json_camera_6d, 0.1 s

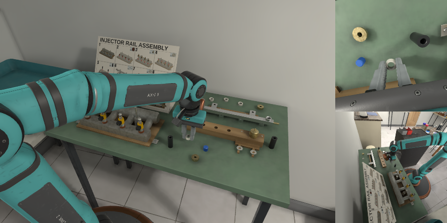R 80 94 884, 2 78 62, -93 -21 30, 20. Camera 671, -3 -78 -62
{"arm": {"position": [0.080, 0.094, 0.884], "rotation": [-0.362, 0.587, -0.725, -0.932, -0.208, 0.297], "gripper": 0.020}}

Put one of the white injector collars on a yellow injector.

{"arm": {"position": [0.042, 0.061, 0.873], "rotation": [-0.362, 0.586, -0.725, -0.932, -0.209, 0.297], "gripper": 0.000}}
